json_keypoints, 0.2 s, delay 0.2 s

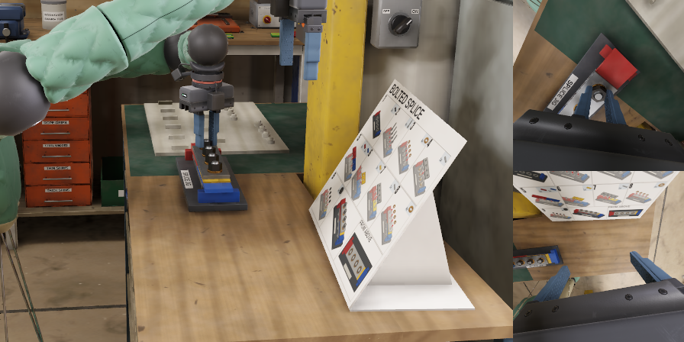R 604 -712 332, 0 0 -100, 0 -100 0, 110. L 568 -237 77, 0 0 -100, 93 36 0, 23. Camera 164 -1978 581, 27 91 -30, 96 -28 3
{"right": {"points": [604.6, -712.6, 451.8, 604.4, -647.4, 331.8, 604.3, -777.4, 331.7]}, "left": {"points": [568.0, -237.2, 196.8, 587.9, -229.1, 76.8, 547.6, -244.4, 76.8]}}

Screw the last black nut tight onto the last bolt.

{"right": {"points": [605.0, -712.8, 451.5, 604.7, -647.8, 331.5, 604.6, -777.8, 331.4]}, "left": {"points": [568.3, -238.1, 196.2, 595.4, -228.0, 76.2, 540.5, -247.2, 76.3]}}
